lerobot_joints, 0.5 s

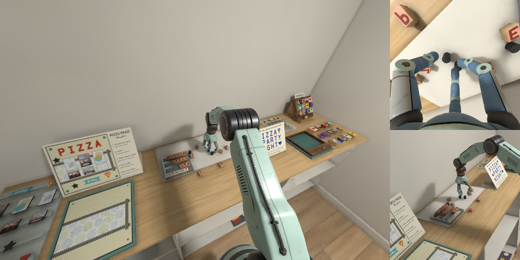R joints 15 53 68 2 55 -40, 604 -160 67, -1 1 -100, 91 42 0, 31, tips 0 -44 147, 12 7 147, -11 7 147. Torso joints 311. Base. Camera 49 177 736, 73 -30 -62, -38 -93 0
{"j1.pos": 14.7, "j2.pos": 52.5, "j3.pos": 68.4, "j4.pos": 2.0, "j5.pos": 54.8, "j6.pos": -40.4, "grip.pos": 22, "thumb_x.pos": 0.0, "thumb_y.pos": -43.8, "thumb_z.pos": 146.7, "index_x.pos": 11.9, "index_y.pos": 7.1, "index_z.pos": 146.8, "middle_x.pos": -11.2, "middle_y.pos": 6.9, "middle_z.pos": 146.7, "t1.pos": 311.3, "forward.pos": 0.0, "left.pos": 0.0, "turn_left.pos": 0.0}

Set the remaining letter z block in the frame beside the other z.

{"j1.pos": 21.0, "j2.pos": 56.4, "j3.pos": 62.4, "j4.pos": 2.2, "j5.pos": 56.7, "j6.pos": -54.2, "grip.pos": 22, "thumb_x.pos": 0.0, "thumb_y.pos": -44.4, "thumb_z.pos": 146.5, "index_x.pos": 11.8, "index_y.pos": 6.9, "index_z.pos": 147.0, "middle_x.pos": -10.8, "middle_y.pos": 6.5, "middle_z.pos": 146.1, "t1.pos": 311.3, "forward.pos": 0.0, "left.pos": 0.0, "turn_left.pos": 0.0}
